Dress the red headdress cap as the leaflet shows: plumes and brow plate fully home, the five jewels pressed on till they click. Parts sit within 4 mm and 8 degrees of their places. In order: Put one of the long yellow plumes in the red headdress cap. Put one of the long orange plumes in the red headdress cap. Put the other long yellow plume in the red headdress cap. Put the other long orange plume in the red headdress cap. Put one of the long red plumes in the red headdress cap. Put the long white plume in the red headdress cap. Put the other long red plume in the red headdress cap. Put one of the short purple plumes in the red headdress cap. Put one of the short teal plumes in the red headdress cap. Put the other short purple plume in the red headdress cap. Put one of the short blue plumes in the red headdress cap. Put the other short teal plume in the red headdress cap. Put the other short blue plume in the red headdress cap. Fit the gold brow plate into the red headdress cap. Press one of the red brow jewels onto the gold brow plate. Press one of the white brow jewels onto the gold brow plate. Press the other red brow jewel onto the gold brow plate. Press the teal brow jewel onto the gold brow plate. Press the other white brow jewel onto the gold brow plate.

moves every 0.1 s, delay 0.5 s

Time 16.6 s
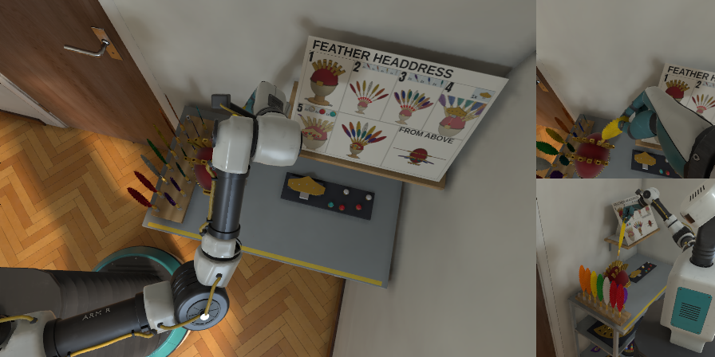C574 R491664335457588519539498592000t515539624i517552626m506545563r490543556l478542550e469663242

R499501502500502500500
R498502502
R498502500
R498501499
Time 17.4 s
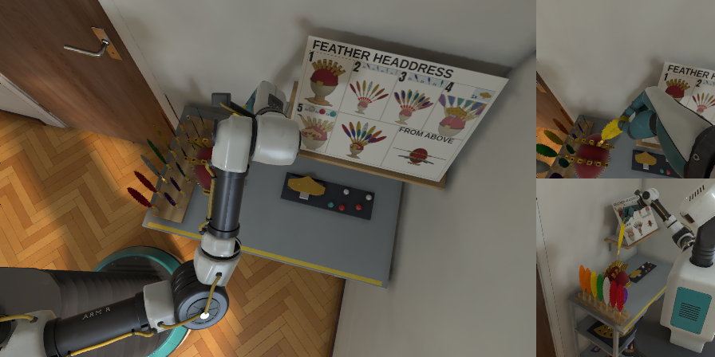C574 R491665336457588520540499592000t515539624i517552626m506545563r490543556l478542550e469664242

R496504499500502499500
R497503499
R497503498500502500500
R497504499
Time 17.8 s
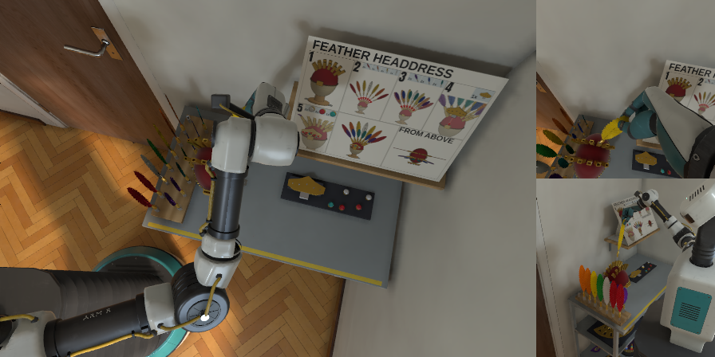C574 R491667336457588520542499591000t515539624i517552626m506545563r490543556l478542550e470664240

R497504499500501500500
R496503499500502500500
R496503499
R497503499
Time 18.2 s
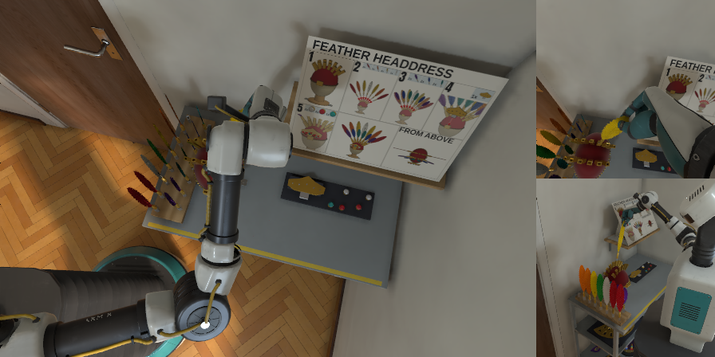C574 R490669336459589521543499590000t515539624i517552626m506545563r490543556l478542550e471663236

R497503499500501500500
R498502499
R498502499
R498502500
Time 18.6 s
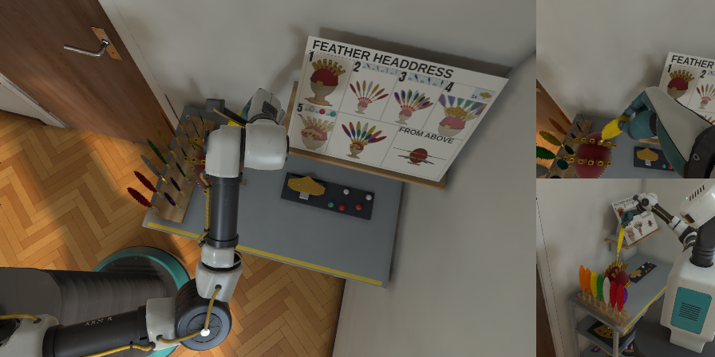C574 R489671336459589522546500589000t515539624i517552626m506545563r490543556l478542550e472661233

R498498500
hold
hold
hold
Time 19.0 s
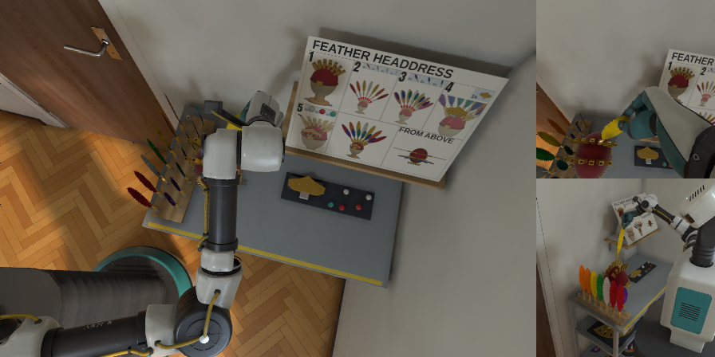C574 R489673336459589522547499588000t515540624i517552626m506545563r490543556l478542550e472659231

hold
hold
Rt501507497i501492497
Rt500502499i500498499
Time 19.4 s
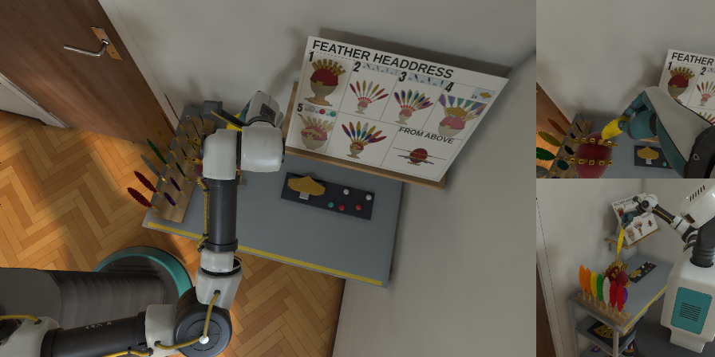C574 R489673336459589522547500588000t515540624i517552626m506545563r490543556l478542550e472660231

Rt500499500i500502500
Rt501497500i500504500
Rt500494500i499508500m500500501r500500501l500500501
Rt500491500i499510500m500498504r500498504l500498504
Rt500495500i499507500m500499507r500499503l501497504
Ri499503500m500500504r500498506l500499504
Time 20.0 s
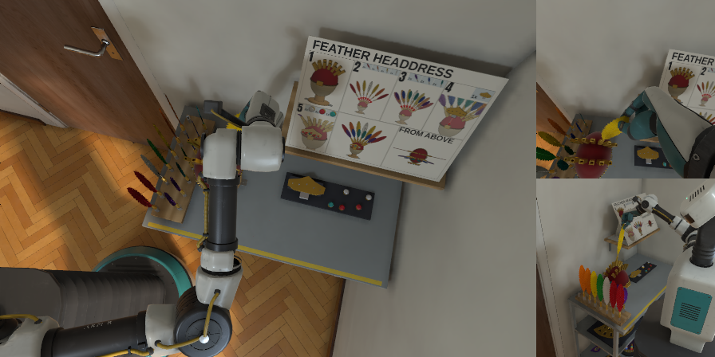C574 R489673336459589522547500588000t515538624i516554626m506545563r490543556l478542550e472660231

R500495499t500497500i499503500m500500502l500500502
R504486496m500500502r500500504l500500502
R508479494r500500502
R512480494499501500500m500500502r500500502l501500502
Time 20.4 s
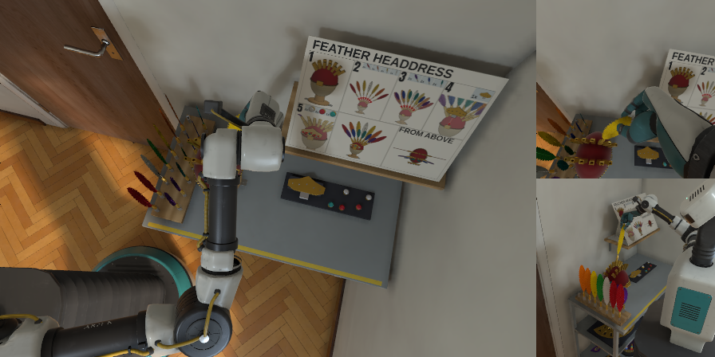C574 R489673336459589522547500588008t515531624i516563626m506543568r490542559l478539554e472660231

R514487498498502499500m500500502r500500502
R516497507499504496500m500500502l500500502
R515507516499508493500m500500502r500500501
R509515525498511492500m500500502
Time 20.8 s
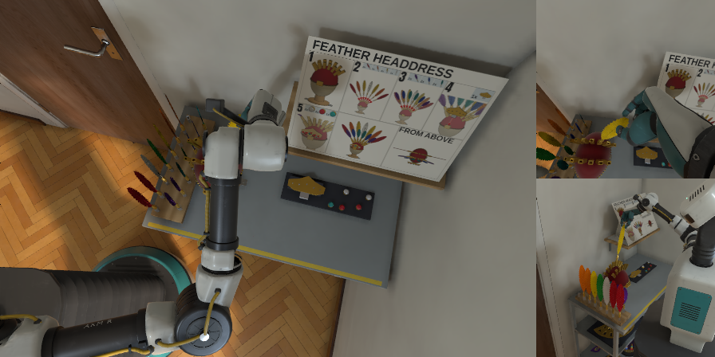C574 R491668334459589522547500588011t515528624i515566626m506543570r490541564l478540556e472660233

R501520532498513492500l501500501
R488525534496515493500
R477528532494516495500
R467528529493516496500
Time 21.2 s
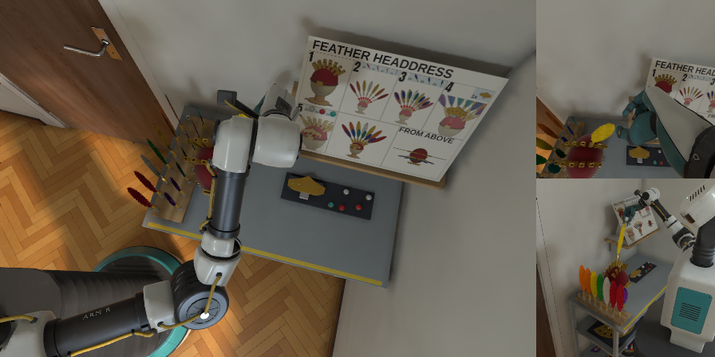C574 R499667337465591523553499585012t515528624i515566626m506543572r490541566l478540559e467666246

R461528525493516497500
R456525522493516497500
R455523519493515496500
R452521518493514496500
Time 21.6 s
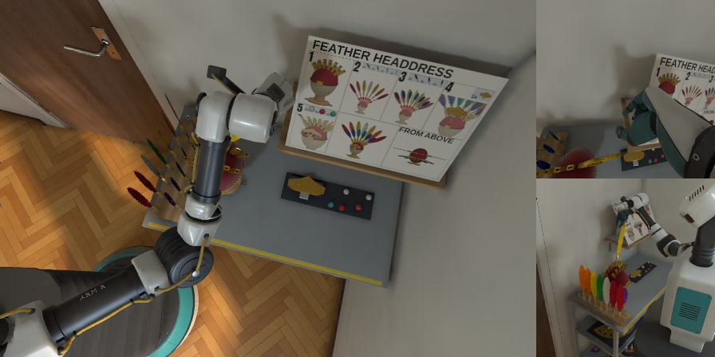C574 R496678351478595523569498572012t515528624i515566626m507543574r490540566l479540559e454677264

R450520516493513495500
R449518515494512494500
R449517513494511494500
R449517512494510493500
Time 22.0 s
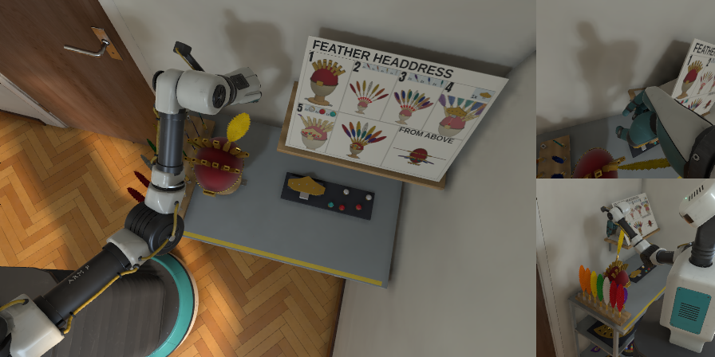C574 R479689361487598518584502554012t515528624i515566626m507543574r490540566l479540559e435686278

R450517512495508493500
R451517512496506493500
R455517510497503494500
R462518509
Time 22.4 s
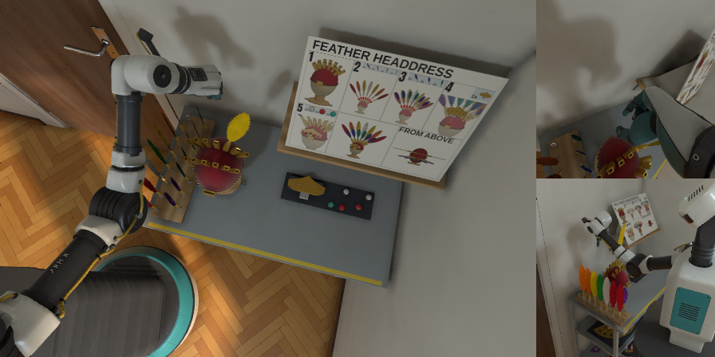C574 R457698368497599510592499538012t515528624i515566626m507543574r490540566l479540559e413689287

R471518508499499499500
R482516505500499500500
R490513502501499500500
R496507500
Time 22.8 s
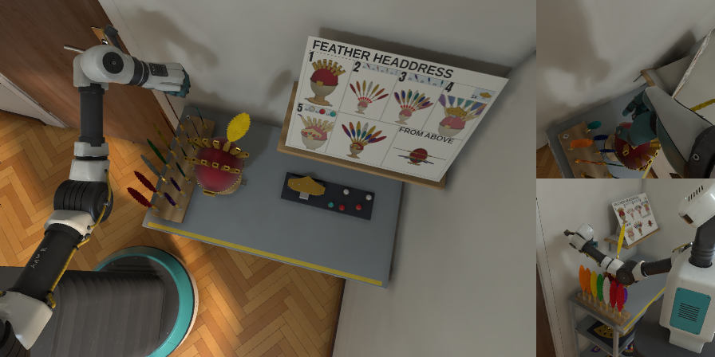C574 R435707373508600503595492530012t515528624i515566626m507543574r490540566l479540559e394689290

hold
hold
R499504499500499501500
R499511499
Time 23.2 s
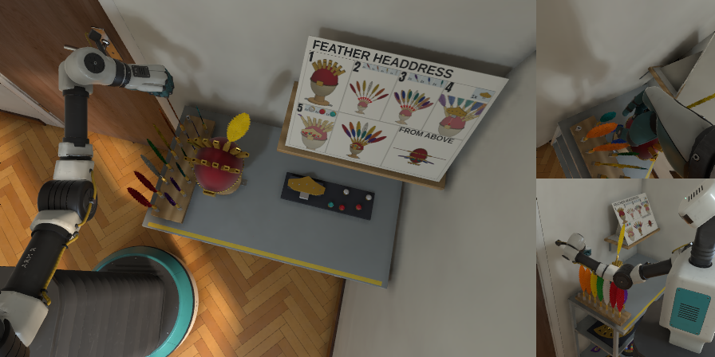C574 R429714376509600503595491531012t515528624i515566626m507543574r490540566l479540559e389690290

R500514499
R500513499
R500511499
R499508499
R499503499
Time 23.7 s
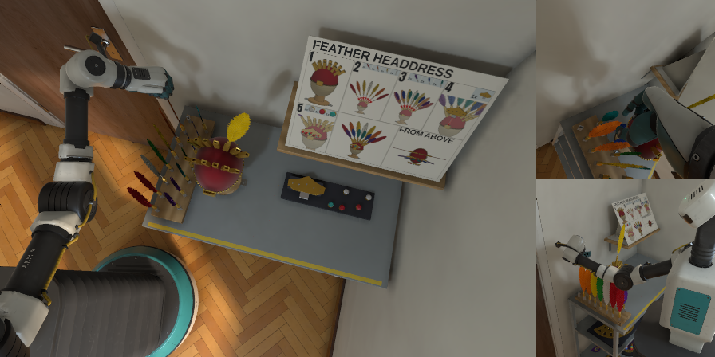C574 R428717376507600503594492532012t515528624i515566626m507543574r490540566l479540559e389691289

hold
hold
Rt500505500i501494500
hold
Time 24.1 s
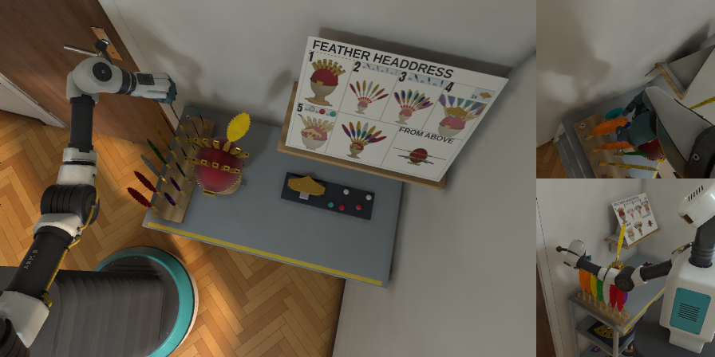C574 R429722376507600503595492532012t515528624i515566626m507543574r490540566l479540559e389693288

Ri501494500
Rt500504500i500494500
Rt500504500i500494500
Rt500504500i501494500
Rt500504500i501494499
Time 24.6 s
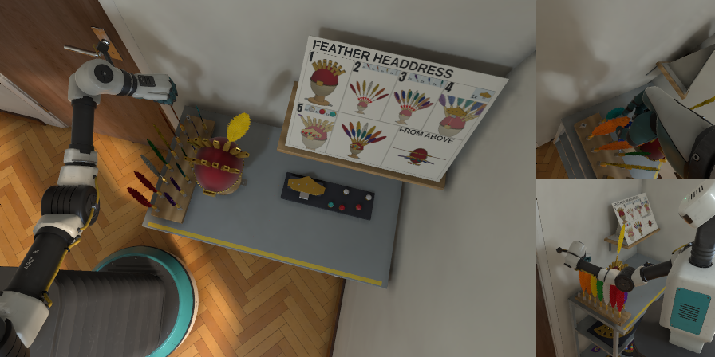C574 R429723376507600503594492532008t515530624i515563626m507543574r490540566l479540559e389693288

Rt500504500
Rt500504500
Rt500503499i500496499
Rt500507497i501491497m500500498r500500498l500500498
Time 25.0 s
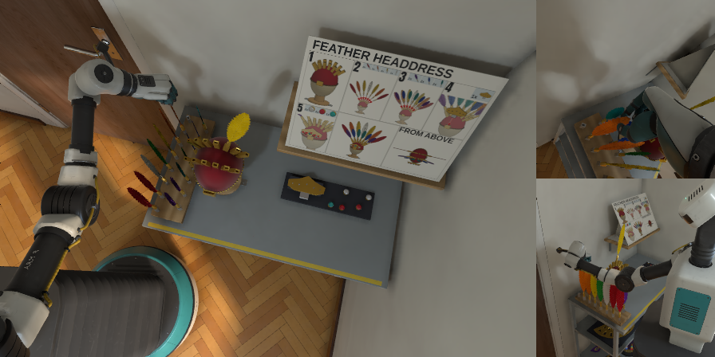C574 R429723376507600503594492532000t515535624i516556626m506543574r490540566l479540559e389693288

Rt501510496i502487495m500500497r500500497
Rm500500497l500500497
R499494499t501511496i502489496m500500497r500500497
R499487499m500500497r500500497l501500498
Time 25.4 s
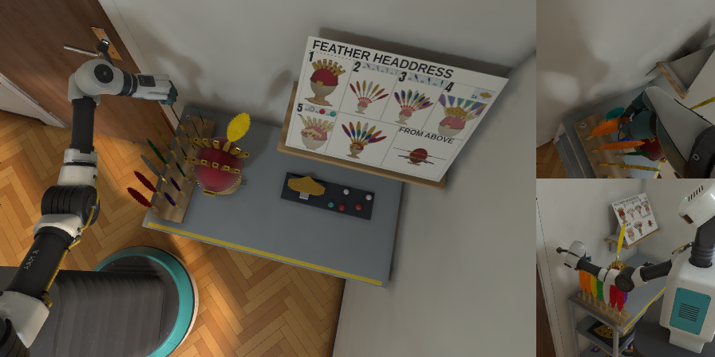C574 R429723376507600503594492532000t515538625i516553626m506543574r490540566l479540559e389693288

R499482499501501500500m500500497r500500497l501501498
R499481498
R500482498m500500497r500500497l500500498
R502482499
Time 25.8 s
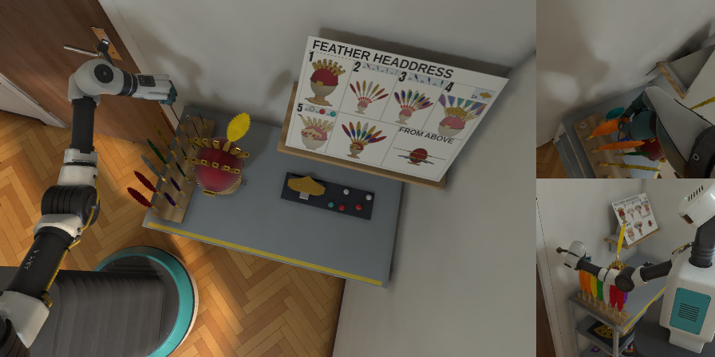C574 R429723376507600503595492532000t515538624i517551625m506543570r490540563l479540556e389693288

R507480498m500500497r500501497l500500498
R513477498502501501500
R520474499505500504500
R528472500507497508500m500501499r499501499l500501499
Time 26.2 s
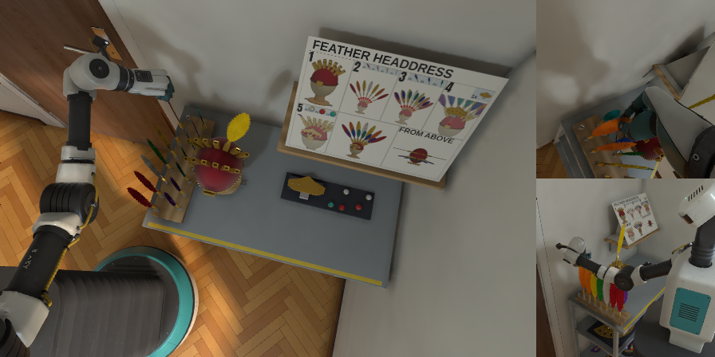C574 R429715376507600504595492531000t515538624i517551625m507543566r490540559l479540554e389691290

R536470501510495511500
R540469501511493511500
R542471499511490510500m500501499r500501499l500501499
R545471496510488507500
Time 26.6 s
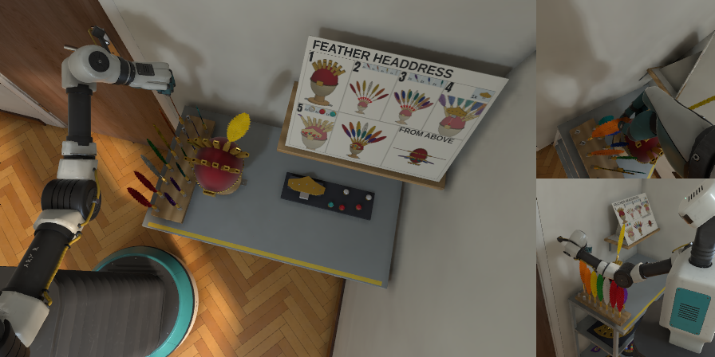C574 R436705376503600508595494531000t515538624i517551625m507543564r491541557l479540552e394689291

R546472491508487505500
R546474486505486504500
R545476481502486503500
R544477477499486502500
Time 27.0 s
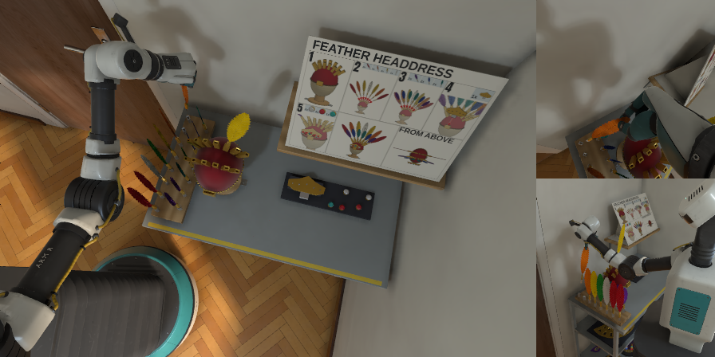C574 R451695377488597521592503540000t515538624i517551625m507545563r490542556l478542551e410686290

R542479474498485501500
R542480471499485501500
R540482469499485502500
R539482467500485502500
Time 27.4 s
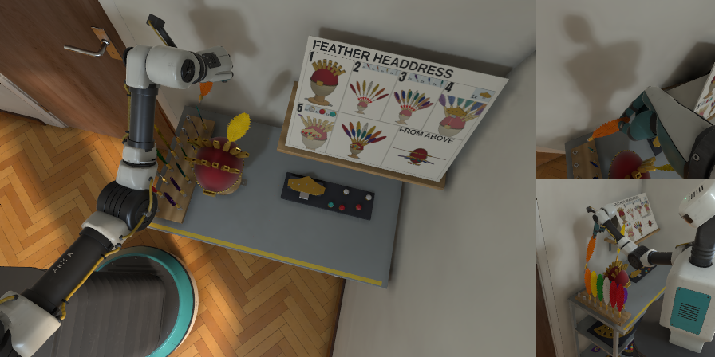C574 R472684373477594525581505558000t515538624i517551625m507545563r490543556l478542551e430679285

R538482464502484503500
R536485462505485503500
R534487460507486504500
R529490460508488504500
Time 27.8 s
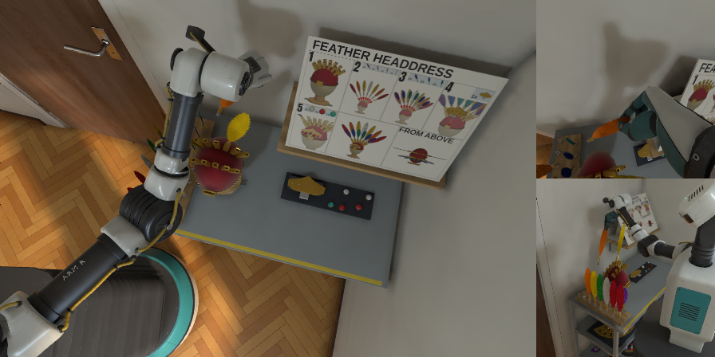C574 R490677361470594516566509575000t515538624i517551625m507545563r490543556l478542551e445668279

R522494462508491505500
R515500465507494506500
R507505472506497506500t503511497
R499510482504501503500
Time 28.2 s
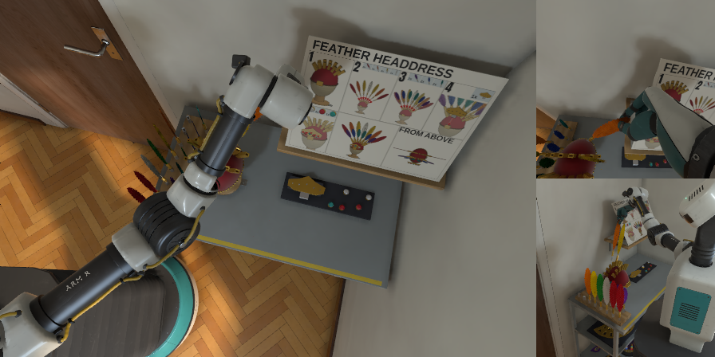C574 R507671345462591514547506588000t515538624i517551625m507545563r490543556l478542551e456656270

R495508490
R494503496
R496499499
hold
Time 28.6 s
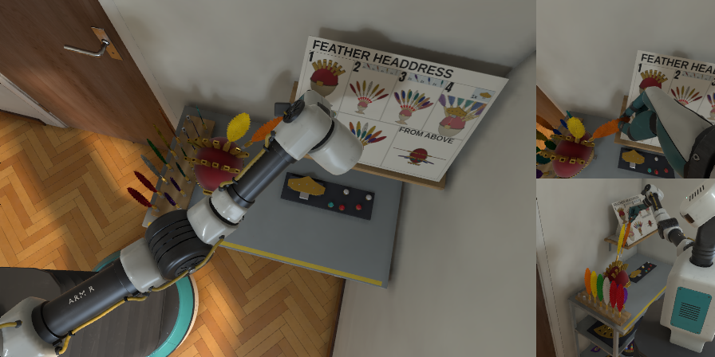C574 R515671332453586519537500593000t515538624i517551625m507545563r490543556l478542551e463653260

hold
hold
hold
R496499497
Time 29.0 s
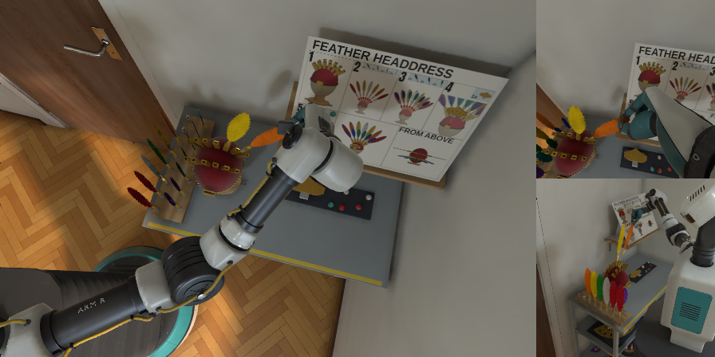C574 R514673330452585521539499592000t516538624i517551625m507545563r490543556l478542551e466659252

R496499497
hold
hold
hold
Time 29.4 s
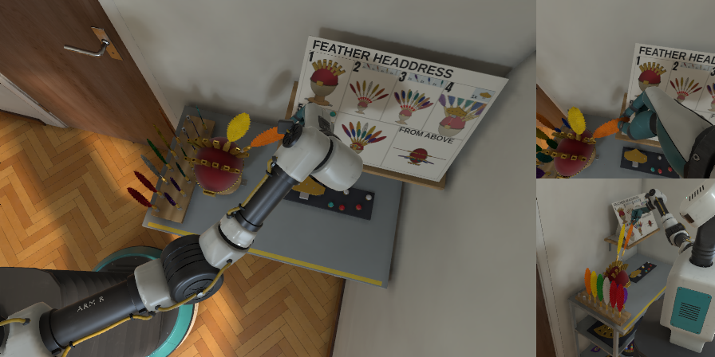C574 R514673330452585521539499592000t516538624i517551625m507545563r490543556l478542551e466659253

R496499500
R494498502
R493498503500500501500
R494498502
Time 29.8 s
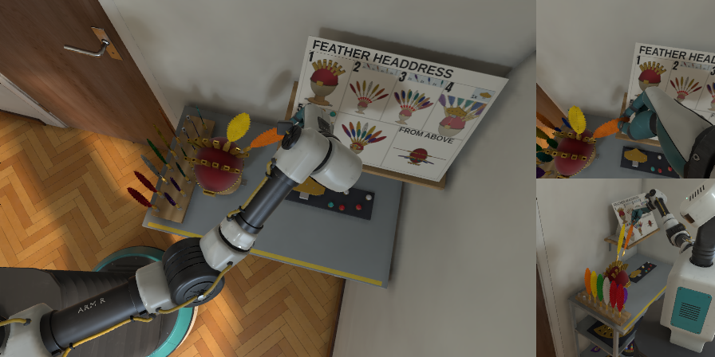C574 R514674329452585521539499592000t516538624i517551625m507545563r490543556l478542551e467659252

R495498501501500500500
R496499499
R496500498
R496501498
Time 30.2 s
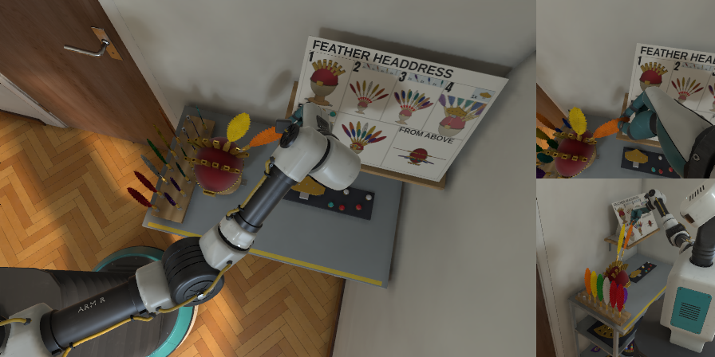C574 R513674331452585521539499592000t516538624i517551625m507545563r490543556l478542551e466660252

R496502498
R495503498
R497498499
hold
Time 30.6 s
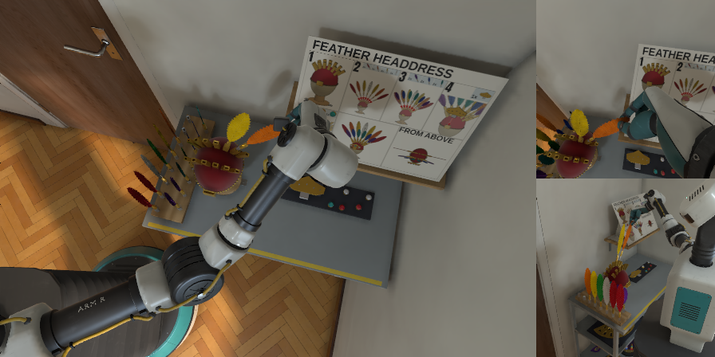C574 R512674331452585521539499592000t516538624i517551625m507545563r490543556l478542551e467660251

hold
hold
hold
hold
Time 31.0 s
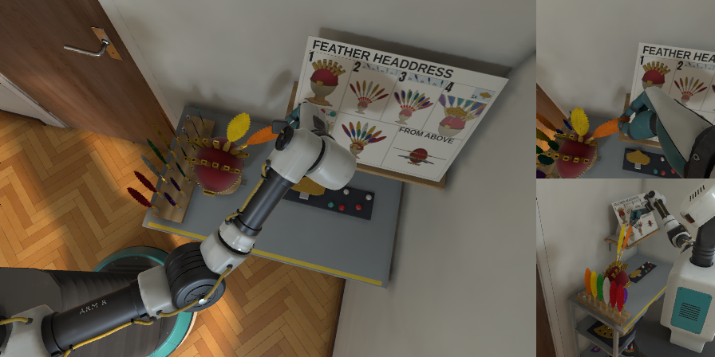C574 R512674331452585522539498592000t516539624i517551626m507545563r490543556l478542551e467661250

R499495497500501500500
R501492497
Rt501511496
R498497499
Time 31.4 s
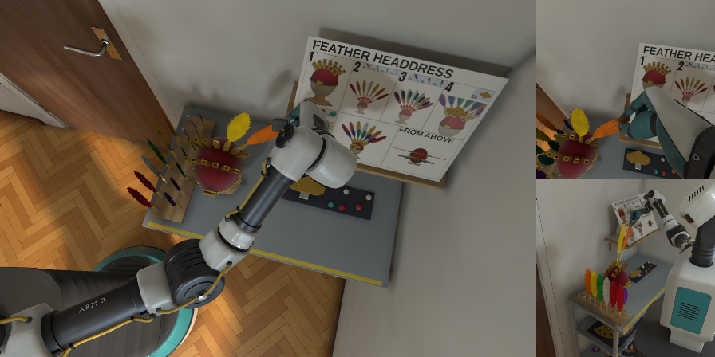C574 R512674331452585521539499592000t516539624i517551626m507545563r490543556l478542551e467661251

hold
hold
hold
R496499498
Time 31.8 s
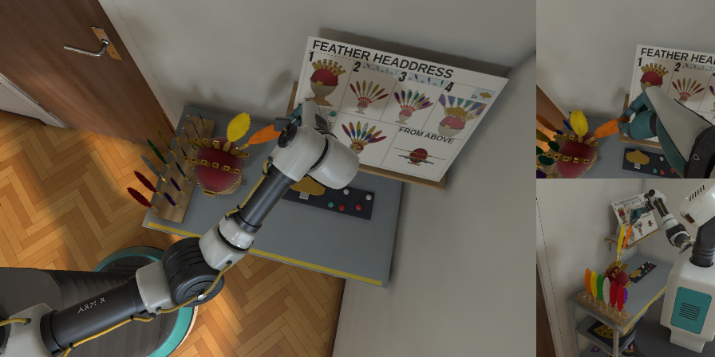C574 R513673331452585522539499592000t516539624i517551626m507545563r490543556l478542551e466660252

R496500499
R496501499
R496501499
R496501498
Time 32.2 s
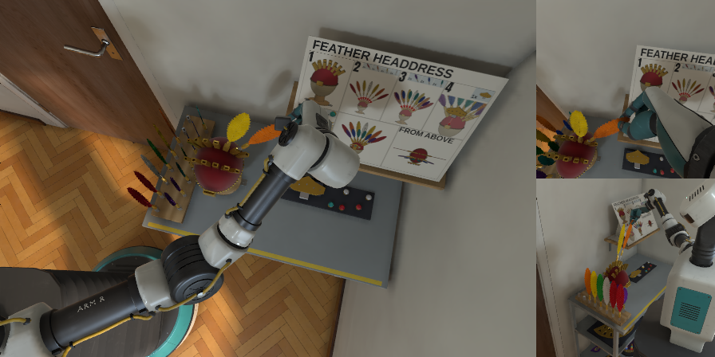C574 R513673331452585522539499592000t515539624i517551626m507545563r490543556l478542551e466659252

R496501498500500501500
R496502498500501501500
R495503498
R495504498500501500500
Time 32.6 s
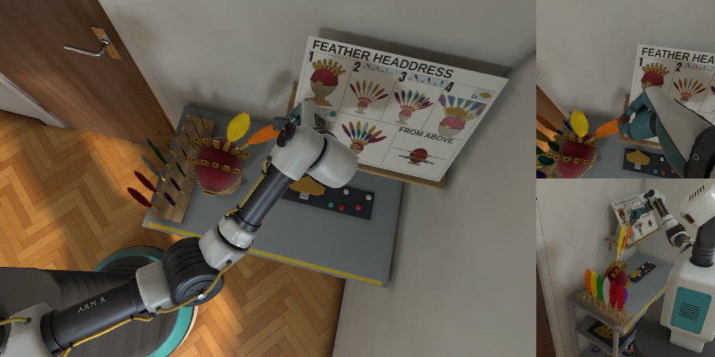C574 R512674331452585522539499592000t515539624i517551626m507545563r490543556l478542551e467660251

R495504498
R496504498500501500500
R496504498500502501500
R495503498
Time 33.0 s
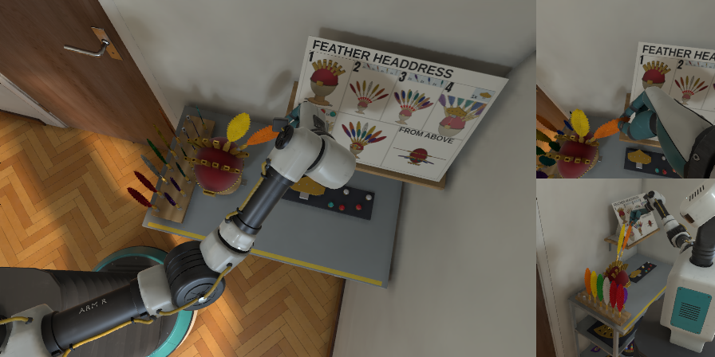C574 R511676331451585522540499592000t515539624i517551626m507545563r490543556l478542551e467662249

R495503498
R496503498500501500500
R496504498
R496503498
